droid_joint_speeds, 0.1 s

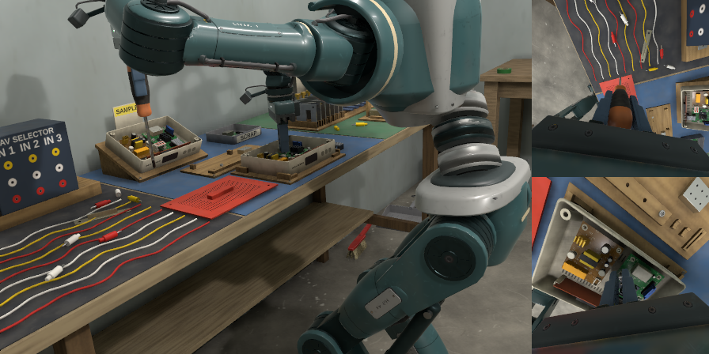R joints 97 21 -107 110 -88 73 -140, 374 -33 37, -1 1 -100, 73 -68 -1, 8. L joints 116 71 -91 103 -75 111 96, 397 371 254, -2 -1 -100, 87 -49 -1, 29. Torso joints 291. Base. Camera -381 975 376, 60 -74 -31, -79 -61 -8

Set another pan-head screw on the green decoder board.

[-0.05, 0.02, -0.04, -0.01, -0.07, -0.04, -0.01, 0.95, 0.00, 0.00, 0.00, 0.00, 0.00, 0.00, 0.00, 1.00, 0.000, 0.000, 0.000, 0.00]
